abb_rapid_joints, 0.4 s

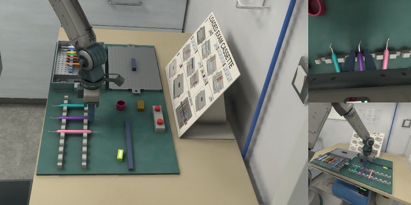R joints -10 37 -34 113 32 40 -43, 508 -134 41, 0 0 -100, -2 -100 0, 20. Torso joints 579. Base. Camera 492 -1229 949, 16 78 -61, 99 -12 10
MoveAbsJ [-10.4,37.3,-34.4,112.6,32.0,39.8,-42.9], vmax, fine, tool0;
g_MoveTo 20.3;
Set_torso [578.5];
Set_base [0.0,0.0,0.0];

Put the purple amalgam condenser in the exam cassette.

MoveAbsJ [-9.7,38.1,-33.6,112.7,32.7,38.8,-43.5], vmax, fine, tool0;
